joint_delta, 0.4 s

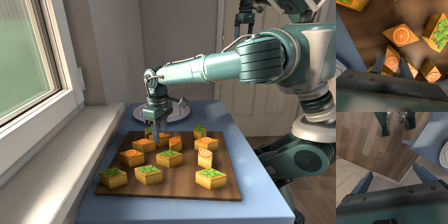R joints 134 34 -96 108 -49 97 -105, 336 -105 1068, 0 0 -100, 0 100 0, 110. L joints 71 117 -84 112 94 -76 14, 222 562 803, 1 0 -100, -33 94 0, 38. Torso joints 264. Base. Camera -277 930 1163, 71 -58 -40, -65 -76 -5

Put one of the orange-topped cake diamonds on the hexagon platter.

L501505546503514453502496 B500500500
